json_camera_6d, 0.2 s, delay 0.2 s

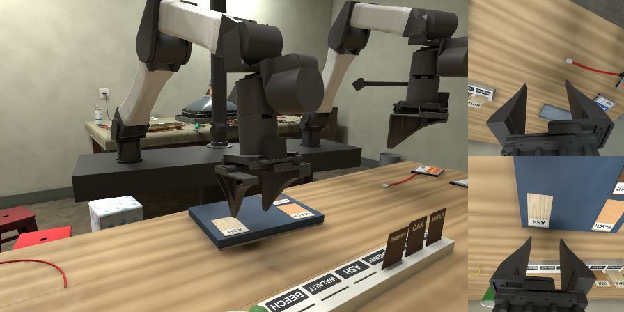R 25 83 485, 7 99 10, 90 -10 42, 55. L 365 -35 694, -2 97 24, 53 -19 83, 75. Camera 254, 0 -98 -22
{"right": {"position": [0.025, 0.083, 0.485], "rotation": [-0.424, -0.062, 0.903, 0.903, -0.105, 0.417], "gripper": 0.055}, "left": {"position": [0.365, -0.035, 0.694], "rotation": [-0.850, -0.138, 0.508, 0.526, -0.194, 0.828], "gripper": 0.075}}

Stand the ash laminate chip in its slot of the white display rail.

{"right": {"position": [0.006, 0.102, 0.492], "rotation": [-0.421, -0.199, 0.885, 0.907, -0.096, 0.409], "gripper": 0.055}, "left": {"position": [0.365, -0.035, 0.694], "rotation": [-0.850, -0.137, 0.508, 0.526, -0.194, 0.828], "gripper": 0.075}}
